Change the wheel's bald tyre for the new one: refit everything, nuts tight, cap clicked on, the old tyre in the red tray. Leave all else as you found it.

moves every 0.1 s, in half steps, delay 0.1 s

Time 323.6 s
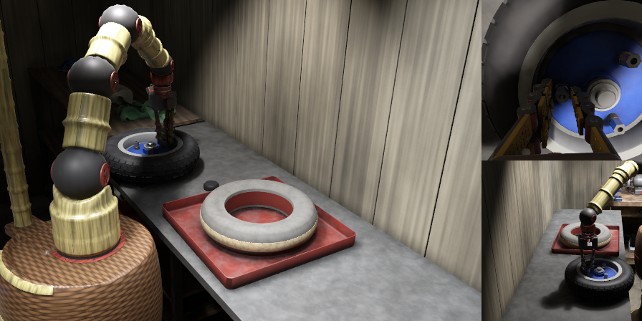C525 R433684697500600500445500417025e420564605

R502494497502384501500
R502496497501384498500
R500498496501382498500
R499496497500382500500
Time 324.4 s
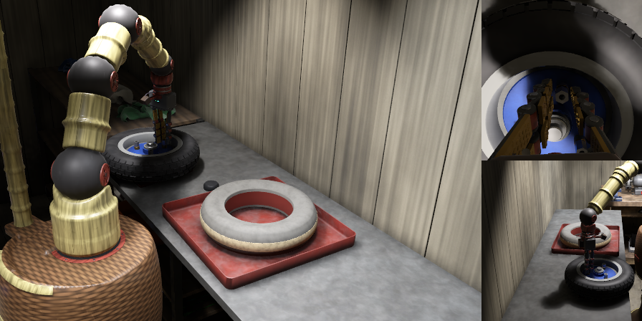C525 R433684697500600500592500460025e420564604

R501496498500384500500
R499496497500382500500
R499496497502382501500
R499496497502384501500
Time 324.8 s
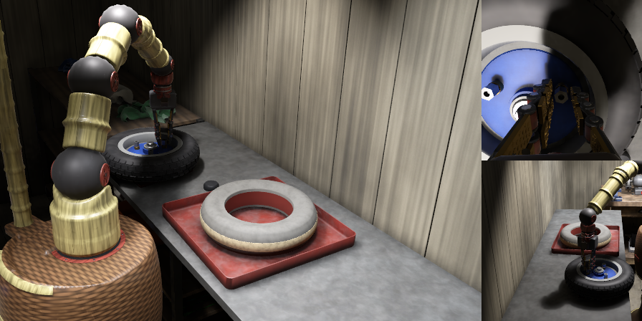C525 R433684697499600500589501545025e420564604

R502496497501384498500
R500496496501384498500
R499496497500384500500
R499496497500382500500
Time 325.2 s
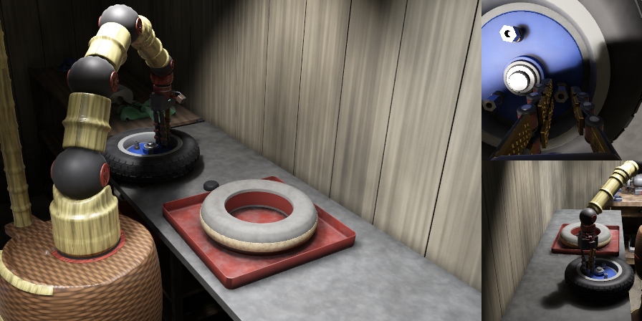C525 R433684697500600500523500597025e420564605

R499496497502382501500
R500496496502384501500
R502496497501384498500
R502496497501392498475
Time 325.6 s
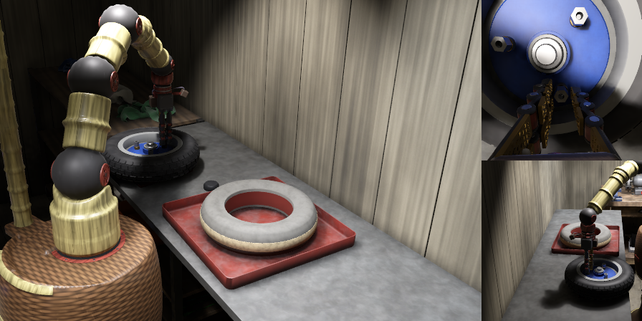C525 R433684697500600500440500580025e420564604

R499496497500432500500
hold
R499496497500496500500
hold
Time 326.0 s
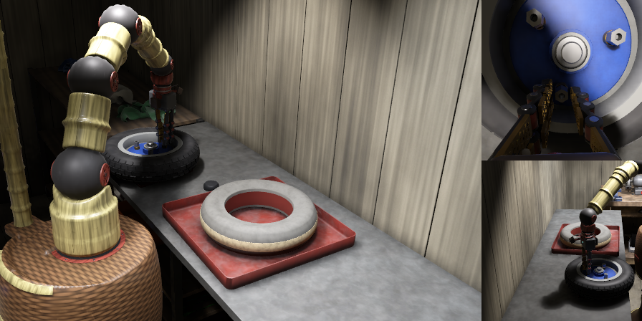C525 R433684697500600500419500559021e420564605

hold
hold
hold
hold
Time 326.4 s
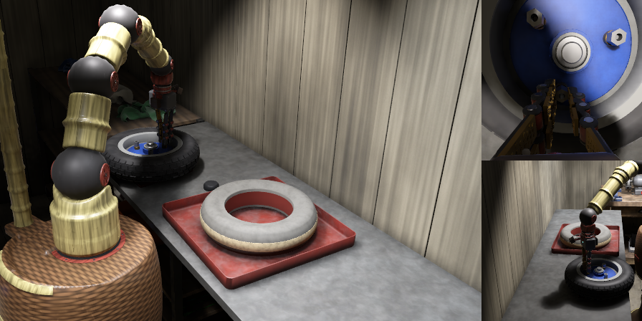C525 R433684697500600500419500559016e420564605

hold
R499496497502548501500
R499496497502598501500
R499496497500616500500
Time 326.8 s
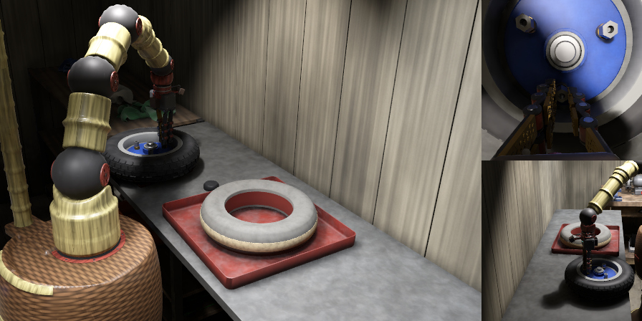C525 R433684697500600500444500583016e420564604

R499496497500616500500
R499496497500616500500
R499496497500616500500
R499496497500616500500
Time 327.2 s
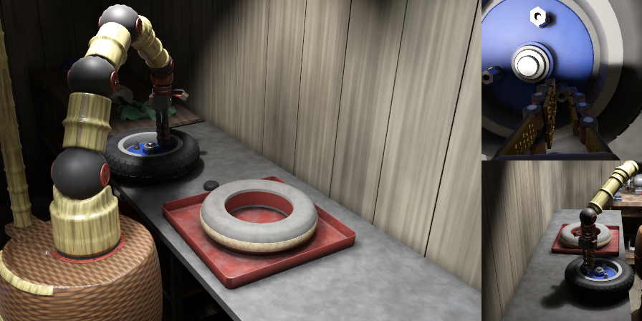C525 R433684697500600500527500596016e420564604

R498496499500618500500
R500496500500618500500
R500496500502616501500
R500496500502616501500
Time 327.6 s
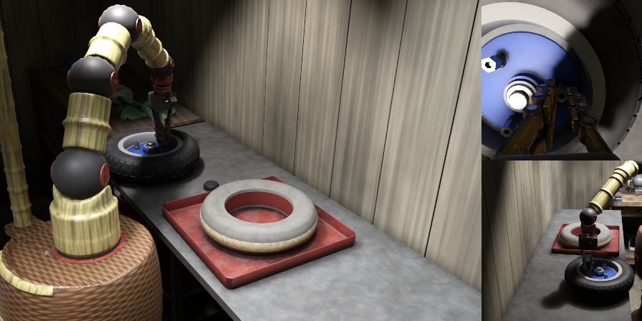C525 R433684697500600500591500541016e420564605

R500496500502616501500
R500496500502618501500
R500496500502618501500
R502496501500616500500
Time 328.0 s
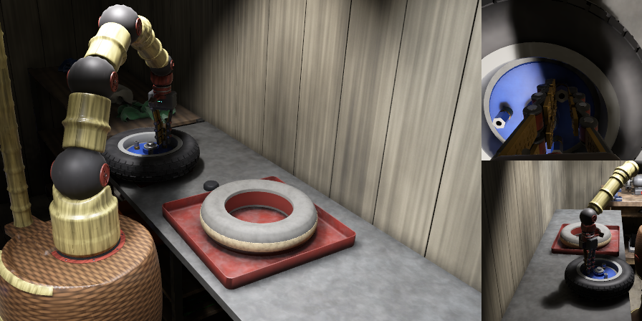C525 R433684697500600500590500456016e420564605

R502496501500616500500
R503496499502616501500
R503496499503618499500
R503496499501618498500
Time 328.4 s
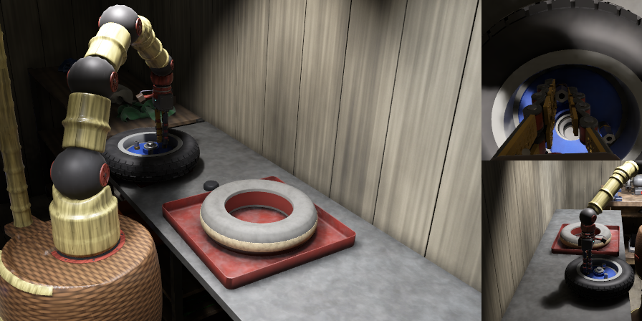C525 R433684697500600500524500403016e420564605

R503496499500616500500
R503496499500616500500
R503496499500616500500
R502496497500616500500
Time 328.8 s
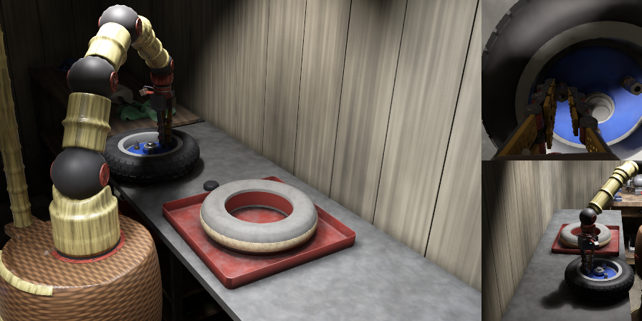C525 R433684697499600500442500419016e420564605

R502496497500610500510
R502496497500570500509
hold
hold
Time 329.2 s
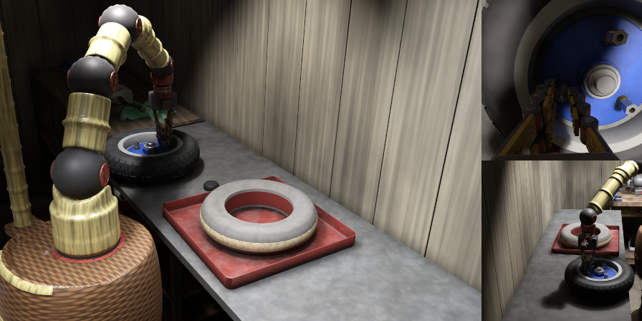C525 R433684697500600500409500459023e420564604

hold
hold
R499496497500492500500
R499496497500452500500
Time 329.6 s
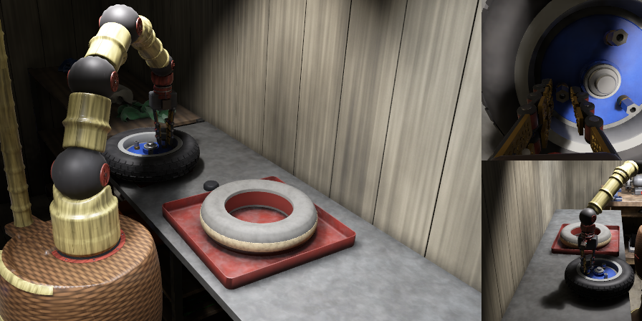C525 R433684697499600500410500457025e420564604

R500496496501408498500
R500496496501388498500
R499494497500384500500
R499494497500384500500
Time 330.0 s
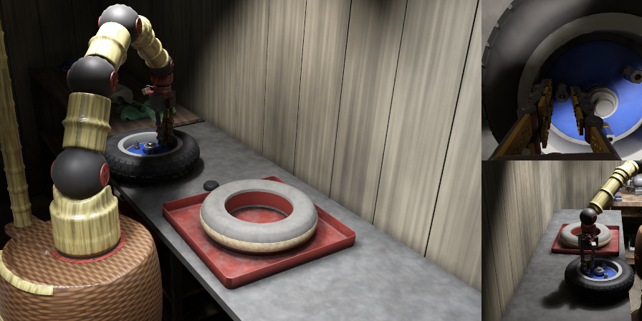C525 R433684697500600500464500407025e420564604

R502496497500384500500
R502496497500382500500
R501496498500382500500
R499496497500384500500
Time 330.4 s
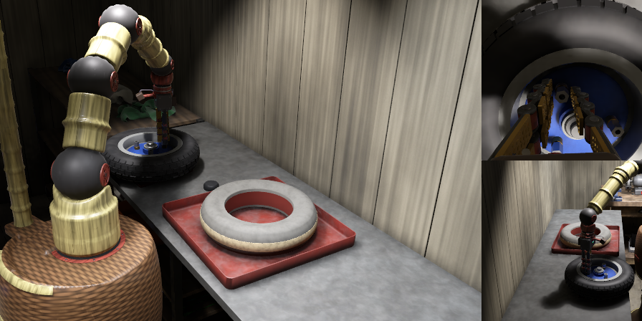C525 R433684697500600500549500413025e420564604

R499496497500384500500
R500496496502384501500
R500496496502384501500
R500496496500384500500
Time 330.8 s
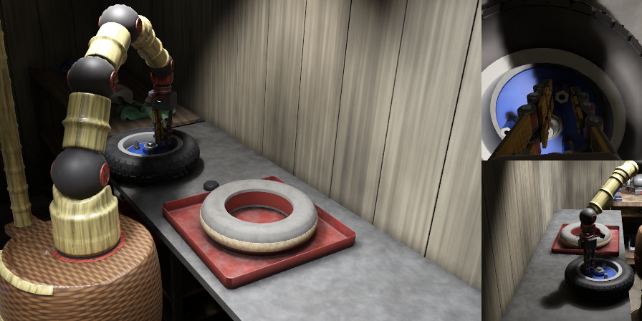C525 R433684697499600500598501481025e420564604

R501496498501382498500
R499498497501382498500
R499496497500384500500
R500496496500384500500
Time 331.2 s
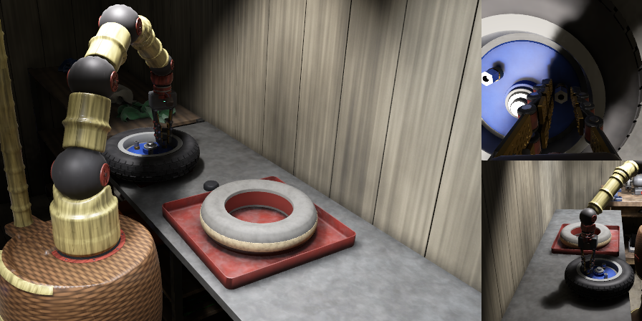C525 R433684697500600500578500563025e420564604

R502496497500384500500
R500496496500384500500
R499496497502384501500
R501496498502382501500
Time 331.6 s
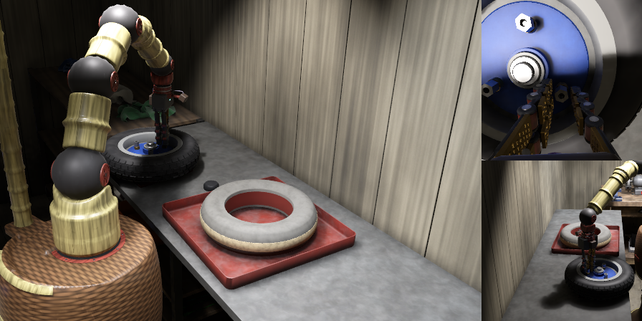C525 R433684697500600500502500600025e420564604

R503496499501382498500
R503496499501384498500
R502496501500392500475
R503496499500432500500
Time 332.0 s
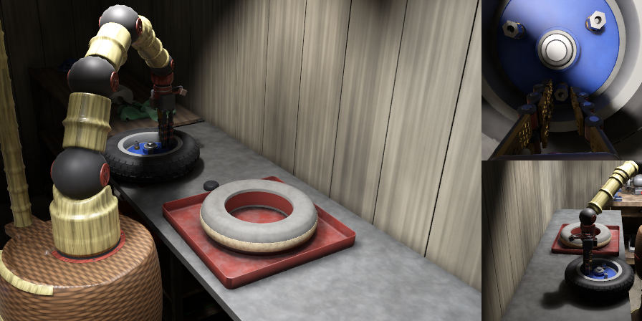C525 R433684698500600500426500567025e420564605

R501496498502476501500
R499494497502496501500
hold
hold
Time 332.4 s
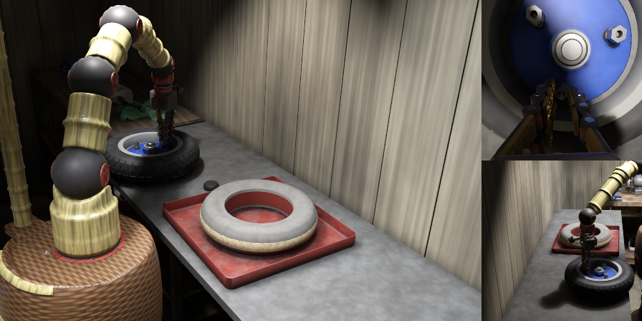C525 R434684698500600500419500558017e421564605

hold
hold
hold
hold
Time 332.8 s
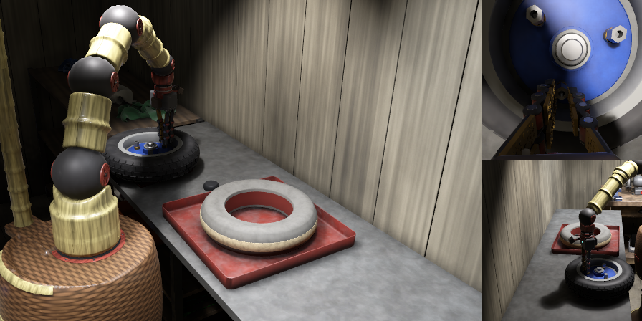C525 R434684698500600500419500558016e421564605

R500496496500544500500
R501496494500588500500
R501496494500606500500
R501496494500606500500
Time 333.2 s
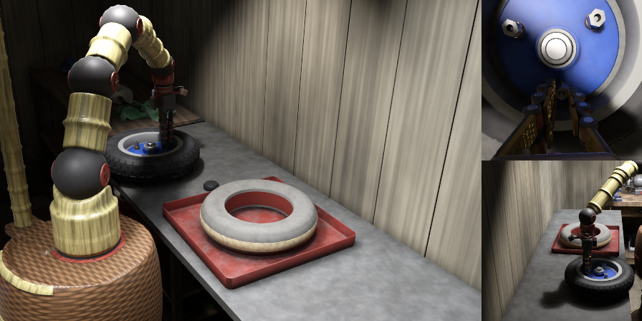C525 R434684698500600500459500591016e421564604

R499496495500606500500
R499496495500606500500
R499496495499606502500
R498496496499606502500
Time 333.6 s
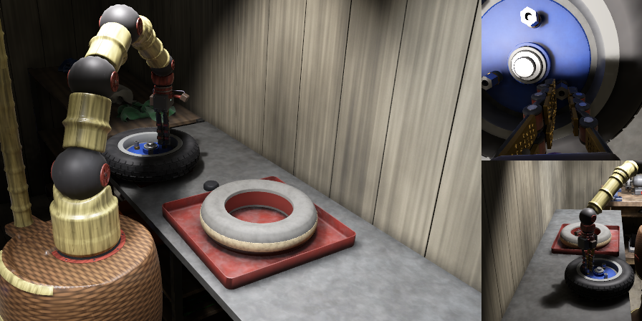C525 R434684697500600500536500593016e421564604

R498496496500608500500
R497496498500608500500
R497496498502606501500
R497496498502606501500
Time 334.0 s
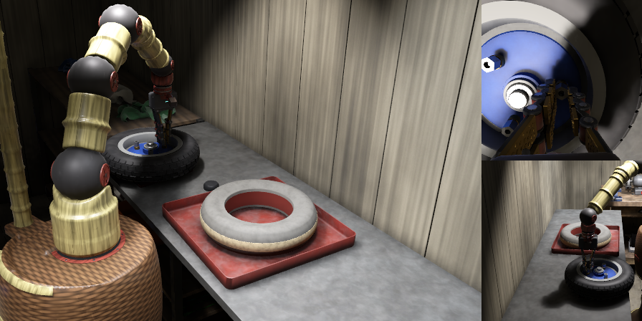C525 R433684696500600500592500539016e420563604

R496496500502606501500
R497496501502606501500
R497496501502606501500
R499496502502606501500
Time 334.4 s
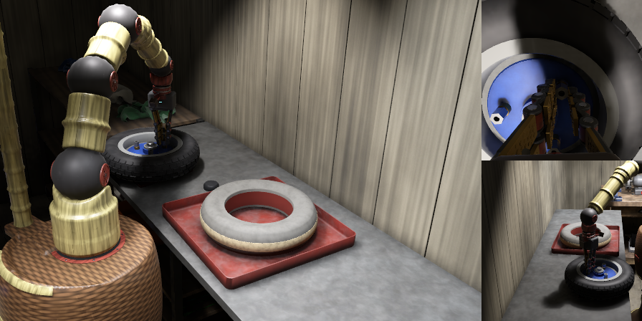C525 R433684696500600500593500462016e420563604

R499496502502606501500
R499496502500606500500
R501496503500606500500
R501496503500604500500
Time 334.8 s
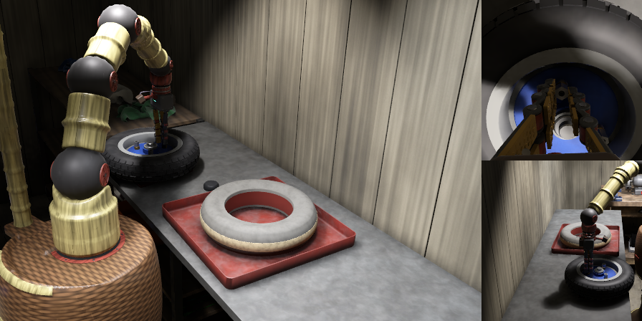C525 R432684697500600499538499407016e420564605

R502496501503586499500
R502496501501566498500
R502496501500558500500
R503496499500552500500
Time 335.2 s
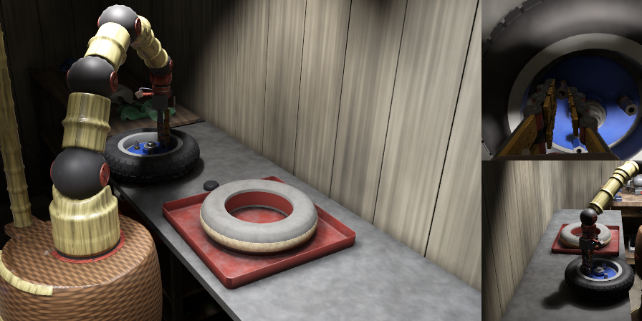C525 R432684697500600499483499401016e420564605

R503496499501532498500
R503496499501512498500
hold
hold
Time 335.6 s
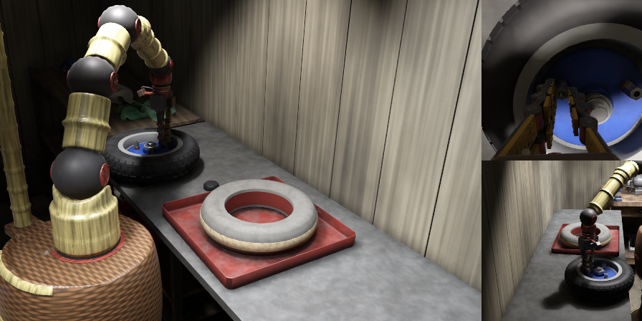C525 R432684697500600499470499405016e420564605

R500496496500500500500
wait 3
R500496496500500500510
hold
hold
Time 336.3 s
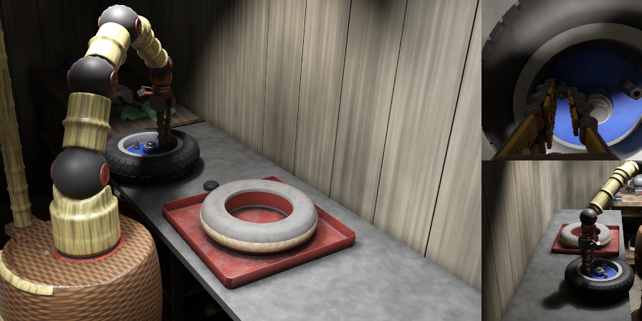C525 R432684697500600499470499405016e420564605

hold
R501496498
hold
hold
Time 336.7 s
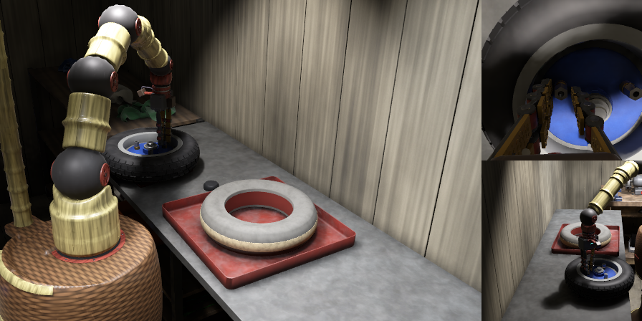C525 R432684697500600499470499405026e420564605

hold
R500476496503502499500
R502456497503502499540
R507446492502500501540
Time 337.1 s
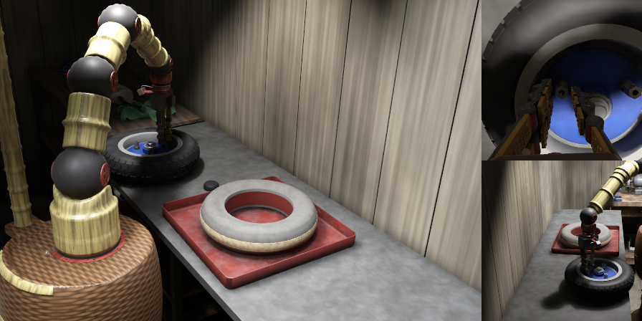C525 R432680698500600500469500405026e420562603

R515450483500496500540
R532466466500490500540
R553486448500482500540
R569496432500474500500
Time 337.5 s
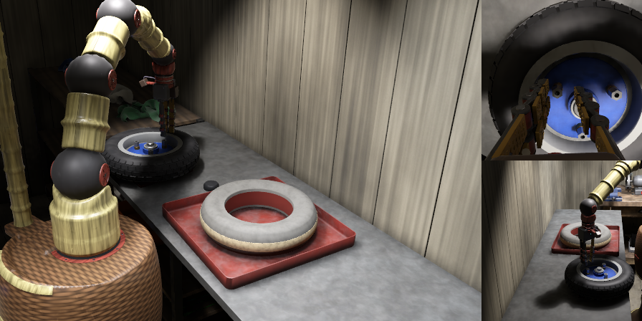C525 R439673691500600501477501403043e422556597

R576496425498468499500
R578496421498464499500
R578496421500462500500
R578498421500460500500
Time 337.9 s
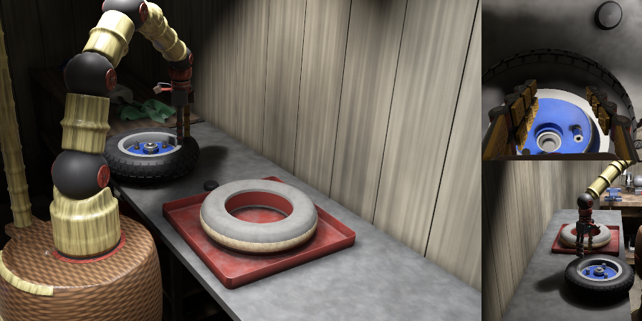C525 R456673675499600501503501400068e429550587

R578498421498458499500
R571498429498462499500
R563502438498468499500
R552510449499474497500
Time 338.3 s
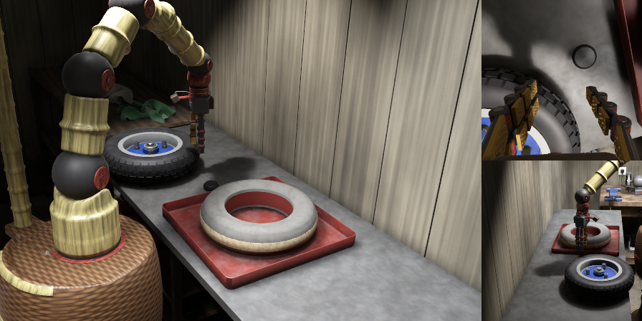C525 R471674660499600501530501405068e434547578

R539520458499478497500
R529532468498480499500
R521544477498482499500
R513558487500484500500
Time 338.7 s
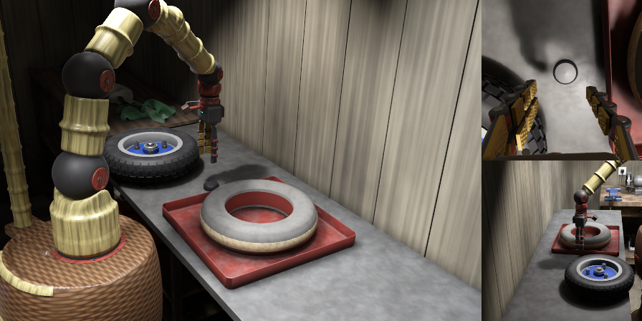C525 R478681653500600500545500411068e438549578

R507564492500484500500
R501558494500488500500
R499542497501494498500
R499518497
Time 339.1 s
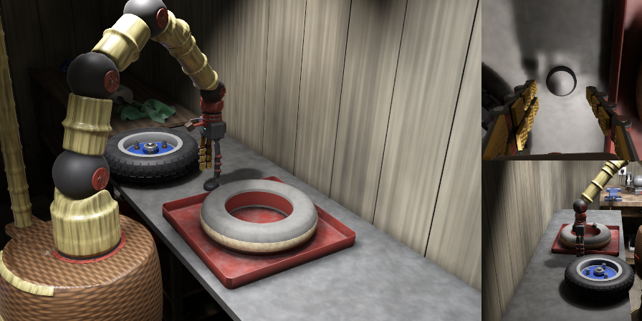C525 R479694653499600500552500415068e441554583

hold
hold
hold
R501514498
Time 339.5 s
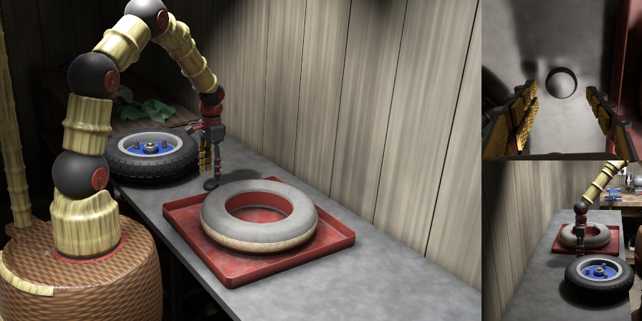C525 R479694652500600500552500415068e441554583

R502528501
R502536501
R501534498
R500530496
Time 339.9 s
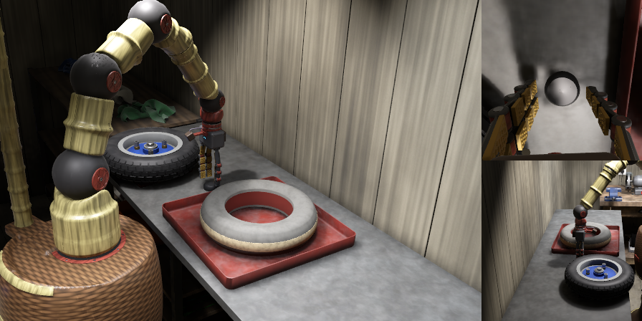C525 R479702653500600500552500415068e443558587

R500520496
R499510497
hold
hold
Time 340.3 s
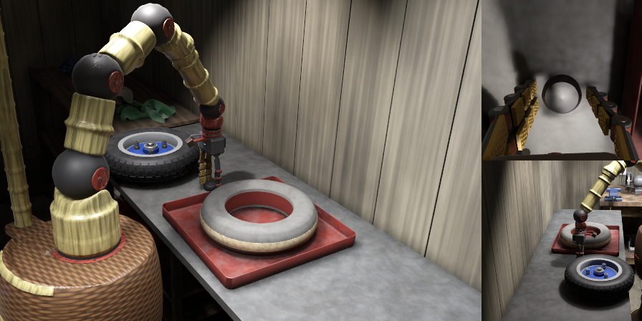C525 R479706653500600500552500415068e444560588

R499496497500500500460
R500496496500500500460
R502496497500500500460
R501496498
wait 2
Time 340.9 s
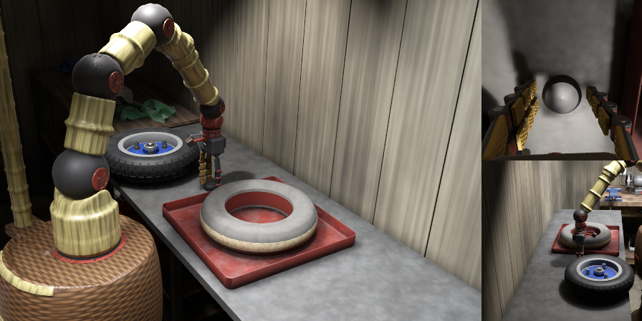C525 R479706653500600500552500415068e444560588

hold
R500496496500500500460
R500496496500500500460
R499496497502500501490
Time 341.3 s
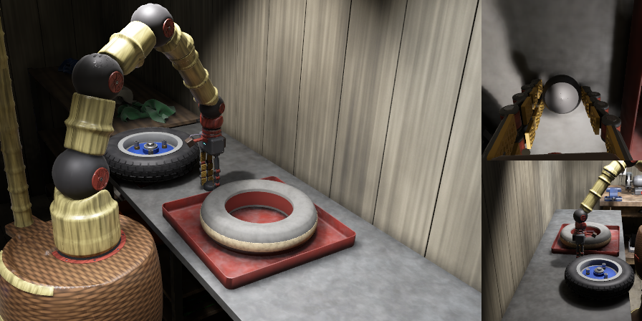C525 R479705653500600499552500415053e444560588

R499496497502500501490
R501496498500500500490
hold
hold
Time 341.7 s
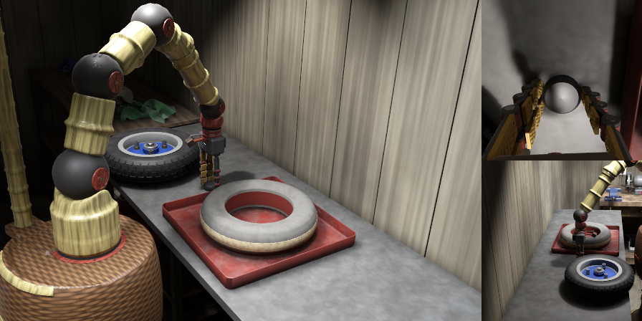C525 R479705653500600500552500415052e444560588

hold
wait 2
R500480496
R500460496
R499434497
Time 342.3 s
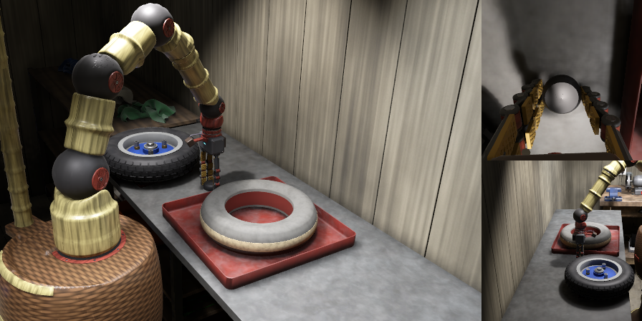C525 R479703653500600500552500415052e443558586

R499418497
R501406498
R499408497
R495420501
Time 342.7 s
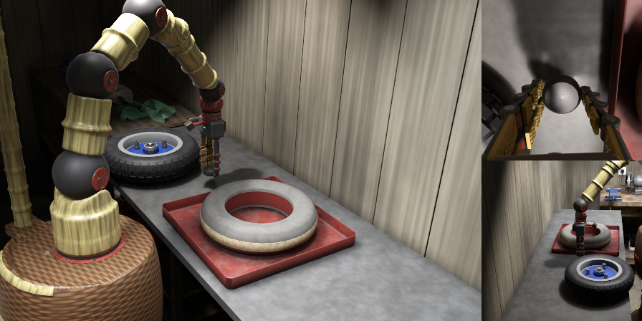C525 R479686653500600500552500415052e439550579

R487438506
R476454513
R463466519
R448482527
